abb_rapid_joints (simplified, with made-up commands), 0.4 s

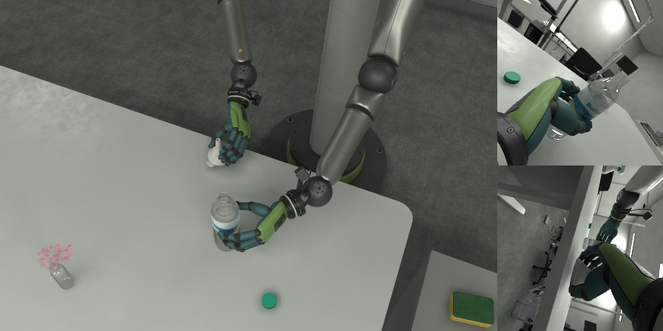R joints 49 0 -91 56 -33 -20 27, 624 170 773, 87 3 -50, -1 100 5, 54, tips 15 13 124, 21 85 125, 4 80 125, -12 76 122, -28 78 109. L joints 34 18 14 38 108 -32 -23, 751 396 860, 70 -70 -14, -71 -70 0, 55, tips 15 -12 124, 21 -82 125, 4 -82 125, -12 -82 122, -28 -79 109. Camera 1042 894 1930, -33 -46 -83, -81 59 -1
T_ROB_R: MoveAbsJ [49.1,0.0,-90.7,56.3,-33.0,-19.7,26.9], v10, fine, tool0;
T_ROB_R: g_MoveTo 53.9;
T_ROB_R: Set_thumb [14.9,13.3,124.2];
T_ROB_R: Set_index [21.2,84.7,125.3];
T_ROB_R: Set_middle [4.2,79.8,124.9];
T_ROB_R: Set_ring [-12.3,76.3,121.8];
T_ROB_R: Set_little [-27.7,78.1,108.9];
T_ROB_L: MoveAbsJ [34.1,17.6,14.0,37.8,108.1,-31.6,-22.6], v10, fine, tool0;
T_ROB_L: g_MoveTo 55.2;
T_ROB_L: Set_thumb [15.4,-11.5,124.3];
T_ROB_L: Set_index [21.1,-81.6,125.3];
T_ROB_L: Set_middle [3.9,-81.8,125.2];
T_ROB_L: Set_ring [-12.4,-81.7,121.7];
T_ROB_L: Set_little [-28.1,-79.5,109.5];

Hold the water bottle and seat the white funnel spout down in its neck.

T_ROB_R: MoveAbsJ [53.6,3.4,-93.1,60.0,-23.4,-18.7,25.9], v80, fine, tool0;
T_ROB_R: g_MoveTo 39.2;
T_ROB_R: Set_thumb [16.3,23.2,123.2];
T_ROB_R: Set_index [20.8,76.1,125.1];
T_ROB_R: Set_middle [4.3,78.2,124.7];
T_ROB_R: Set_ring [-12.3,76.6,121.8];
T_ROB_R: Set_little [-27.4,78.7,109.1];
T_ROB_L: MoveAbsJ [28.9,18.5,11.0,47.0,105.6,-29.1,-14.6], v100, fine, tool0;
T_ROB_L: g_MoveTo 40.2;
T_ROB_L: Set_thumb [15.2,-19.7,123.5];
T_ROB_L: Set_index [21.0,-76.8,124.6];
T_ROB_L: Set_middle [3.9,-79.0,124.8];
T_ROB_L: Set_ring [-12.3,-81.3,121.6];
T_ROB_L: Set_little [-28.0,-80.1,109.5];
